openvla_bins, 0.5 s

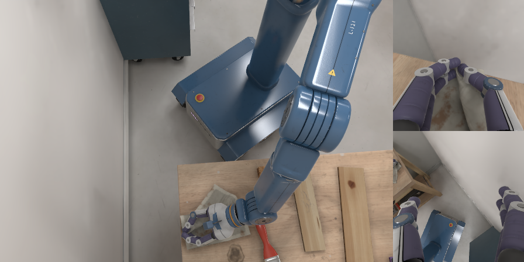R -317 -377 760, -19 79 59, -86 -43 29, 126, tips 0 -75 146, 12 74 147, -12 74 147. L -23 285 883, -78 41 47, -29 -90 32, 0, tips 0 7 147, 12 -5 147, -12 -8 148. Camera 1721, 0 -32 -95

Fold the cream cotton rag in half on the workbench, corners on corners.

128 128 128 128 128 128 255 128 128 128 128 128 128 128 128 128 128 131 130 130 126 125 0 128 128 128 128 128 128 128 128 128
